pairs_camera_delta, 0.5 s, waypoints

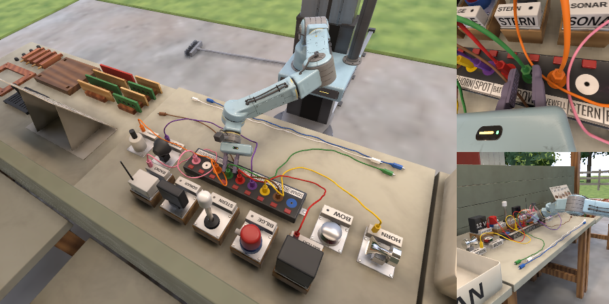R -7 56 873, -15 97 -17, -97 -12 20, 23. Camera 768, -9 -63 -77

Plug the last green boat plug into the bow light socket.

position x=-1 y=-26 z=+8 rotation rx=+0.1 ry=-0.4 rz=-0.6
